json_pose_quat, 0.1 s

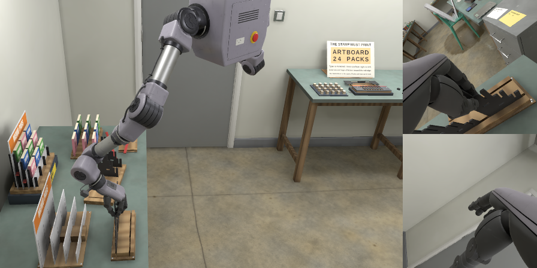R 537 -354 622, 55 -21 -80, 83 24 51, 96, tips 15 -12 123, 26 105 124, 5 106 125, -16 106 122, -40 102 103. L 22 556 151, -1 0 -100, 66 75 0, 0, tips 15 -38 124, 21 -53 126, 5 -53 125, -11 -48 122, -29 -50 110. Base. Camera -964 1237 1189, 57 -66 -50, -73 -68 6
{"right": {"position": [0.537, -0.354, 0.622], "rotation": [0.296, 0.608, 0.730, 0.101], "gripper": 0.096, "thumb": [0.015, -0.012, 0.123], "index": [0.026, 0.105, 0.124], "middle": [0.005, 0.106, 0.125], "ring": [-0.016, 0.106, 0.122], "little": [-0.040, 0.102, 0.103]}, "left": {"position": [0.022, 0.556, 0.151], "rotation": [0.002, -0.355, -0.935, 0.001], "gripper": 0.000, "thumb": [0.015, -0.038, 0.124], "index": [0.021, -0.053, 0.126], "middle": [0.005, -0.053, 0.125], "ring": [-0.011, -0.048, 0.122], "little": [-0.029, -0.050, 0.110]}, "base": [0.000, 0.000, 0.000]}

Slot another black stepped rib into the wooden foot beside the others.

{"left": {"thumb": [0.016, -0.049, 0.120], "index": [0.020, -0.045, 0.123], "middle": [0.005, -0.051, 0.124], "ring": [-0.011, -0.047, 0.122], "little": [-0.029, -0.049, 0.109]}}
